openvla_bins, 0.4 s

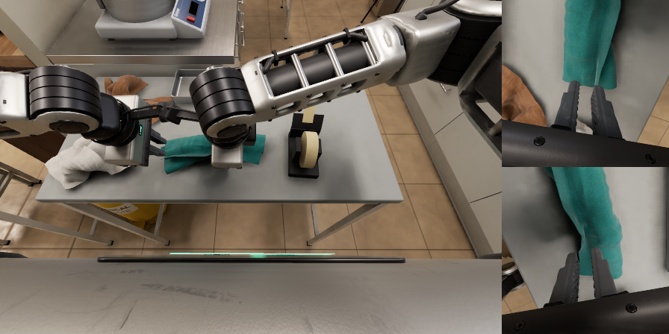R -43 -42 439, -6 13 99, 0 -99 13, 16. L -196 -44 448, 8 16 98, 0 99 -16, 16. Base. Head 0 62. Camera 1252, 0 -47 -88

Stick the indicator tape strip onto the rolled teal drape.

141 115 122 95 121 131 37 120 117 124 96 140 123 37 128 128 128 128 128
